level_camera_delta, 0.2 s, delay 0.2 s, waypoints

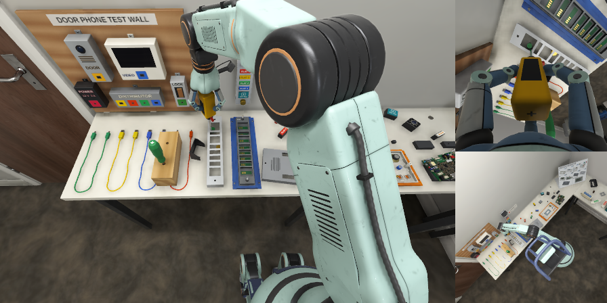R -69 502 494, -3 100 4, 3 4 -100, 40, tips 0 -29 145, 26 14 145, -22 12 145. Base. Camera 682, 0 85 52, 100 0 0

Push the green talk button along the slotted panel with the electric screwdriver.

R500510500501500499485t501530484i469470474m517489492 B500500500
